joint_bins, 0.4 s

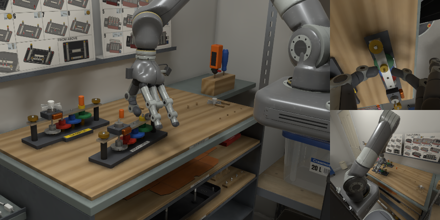R joints 27 42 57 117 -56 52 -123, 495 182 976, -4 10 -99, -96 28 6, 30, tips 0 -28 158, 30 117 163, 0 25 160, -30 116 164. Torso joints 836. Base. Camera -183 1071 1375, 53 -79 -32, -82 -57 4

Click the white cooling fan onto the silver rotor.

138 122 134 130 134 132 122 51 128 128 128 128 130 126 128 128 128 128 131 125 128 128 128 128
